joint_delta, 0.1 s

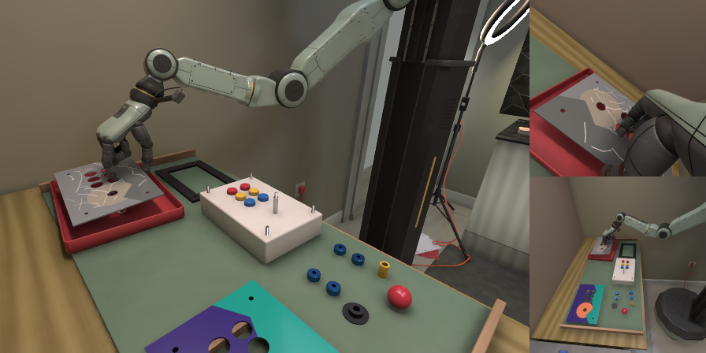R joints -7 44 63 11 -74 -19, 813 148 878, -5 -2 -100, 90 44 -5, 31, tips 18 22 148, 19 90 150, 8 54 76, -13 51 67. Torso joints 603. Base. Camera 687 861 1166, -26 -87 -41, -96 27 3

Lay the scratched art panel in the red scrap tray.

R499499487498515502485t503525495i504474494m500499500r500499501 B500500500
